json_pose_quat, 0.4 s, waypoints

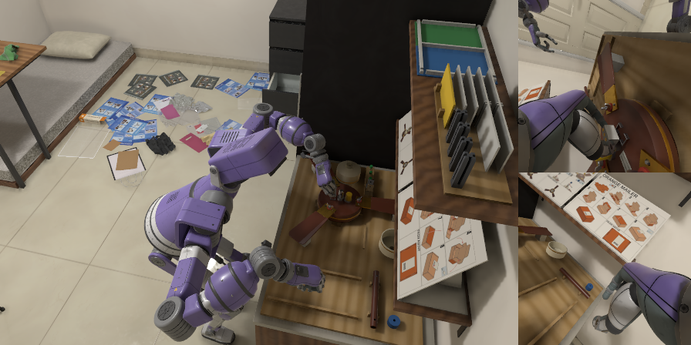R 452 -301 1060, 20 6 -98, 95 25 21, 20, tips 15 22 124, 15 71 125, 6 43 74, -10 40 66. L 481 261 895, 62 1 -79, 1 100 2, 14, tips 15 -27 124, 16 -67 125, 6 -44 63, -10 -42 56. Base. Camera 454 -946 2181, -17 69 -71, 97 23 -1
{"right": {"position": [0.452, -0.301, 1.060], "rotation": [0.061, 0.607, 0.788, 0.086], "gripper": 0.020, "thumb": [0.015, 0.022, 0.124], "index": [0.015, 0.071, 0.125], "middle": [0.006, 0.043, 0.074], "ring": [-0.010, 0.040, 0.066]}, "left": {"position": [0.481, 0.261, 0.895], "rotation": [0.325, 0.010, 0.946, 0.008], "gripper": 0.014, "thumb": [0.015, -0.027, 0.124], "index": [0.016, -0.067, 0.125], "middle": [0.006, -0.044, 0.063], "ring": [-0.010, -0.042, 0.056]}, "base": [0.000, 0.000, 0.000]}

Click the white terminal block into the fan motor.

{"right": {"position": [0.452, -0.301, 1.061], "thumb": [0.015, 0.023, 0.124], "middle": [0.006, 0.044, 0.075]}, "left": {"position": [0.479, 0.262, 0.884], "rotation": [0.373, 0.027, 0.927, 0.027], "gripper": 0.000, "thumb": [0.017, -0.038, 0.121], "index": [0.016, -0.056, 0.123], "middle": [0.006, -0.045, 0.063], "ring": [-0.011, -0.043, 0.056]}}
